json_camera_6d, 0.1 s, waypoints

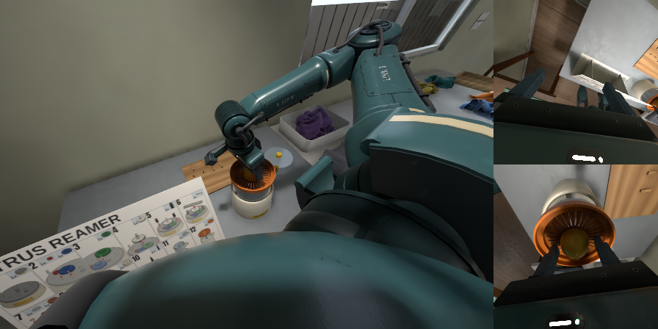R 14 17 511, 21 52 83, -62 -59 52, 66. L -552 41 142, 0 67 74, 74 -50 45, 110. Base. Head -42 48. Camera 1385, 0 -67 -74
{"right": {"position": [0.014, 0.017, 0.511], "rotation": [-0.760, 0.620, -0.196, -0.615, -0.589, 0.523], "gripper": 0.066}, "left": {"position": [-0.552, 0.041, 0.142], "rotation": [-0.671, -0.551, 0.497, 0.742, -0.499, 0.448], "gripper": 0.110}, "base": [0.000, 0.000, 0.000], "head": [-0.734, 0.838]}

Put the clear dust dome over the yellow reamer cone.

{"right": {"position": [0.017, -0.009, 0.483], "rotation": [-0.762, 0.615, -0.202, -0.615, -0.590, 0.524], "gripper": 0.040}, "left": {"position": [-0.551, 0.041, 0.142], "rotation": [-0.671, -0.551, 0.496, 0.742, -0.499, 0.448], "gripper": 0.110}, "base": [0.000, 0.000, 0.000], "head": [-0.723, 0.833]}
